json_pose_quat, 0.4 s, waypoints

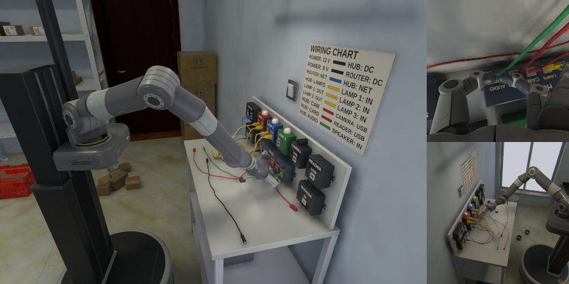R 825 24 43, 73 32 -61, -23 95 23, 2, tips 0 -16 158, 30 126 156, 0 10 160, -30 126 155. Camera 507 -860 671, 4 89 -45, 100 -4 -1
{"arm": {"position": [0.825, 0.024, 0.043], "rotation": [0.416, -0.055, 0.895, 0.155], "gripper": 0.002, "thumb": [0.000, -0.016, 0.158], "index": [0.030, 0.126, 0.156], "middle": [0.000, 0.010, 0.160], "ring": [-0.030, 0.126, 0.155]}}

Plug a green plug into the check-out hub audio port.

{"arm": {"position": [0.839, 0.028, 0.046], "rotation": [0.418, -0.059, 0.893, 0.156], "gripper": 0.000, "thumb": [0.000, 0.001, 0.148], "middle": [0.000, -0.013, 0.144], "ring": [-0.030, 0.127, 0.156]}}
